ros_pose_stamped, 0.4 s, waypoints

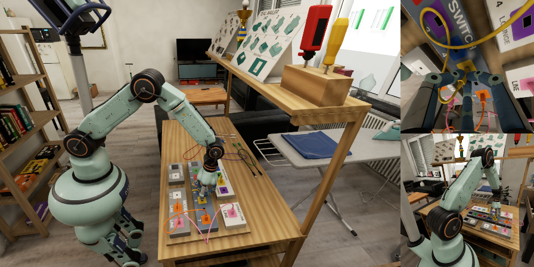R 467 -133 900, -19 -5 -98, 54 -84 -6, 9, tips 0 -14 145, 6 3 142, -14 8 146. Base. Camera 353 -734 1580, 14 85 -50, 99 -16 0
pose: {position: {x: 0.4675, y: -0.1327, z: 0.8997}, orientation: {x: -0.954, y: -0.283, z: 0.097, w: 0.001}}
gripper: {position: 0.0087}
thumb: {thumb_x: 0.0000, thumb_y: -0.0144, thumb_z: 0.1451}
index: {index_x: 0.0058, index_y: 0.0031, index_z: 0.1421}
middle: {middle_x: -0.0137, middle_y: 0.0082, middle_z: 0.1457}
base: {forward: 0.0000, left: 0.0000, turn_left: 0.000}

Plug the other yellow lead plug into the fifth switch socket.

pose: {position: {x: 0.4675, y: -0.1327, z: 0.8937}, orientation: {x: -0.954, y: -0.282, z: 0.101, w: 0.000}}
gripper: {position: 0.0000}
thumb: {thumb_x: 0.0000, thumb_y: -0.0084, thumb_z: 0.1421}
index: {index_x: 0.0058, index_y: 0.0032, index_z: 0.1420}
middle: {middle_x: -0.0088, middle_y: 0.0001, middle_z: 0.1421}
base: {forward: 0.0002, left: -0.0004, turn_left: 0.000}
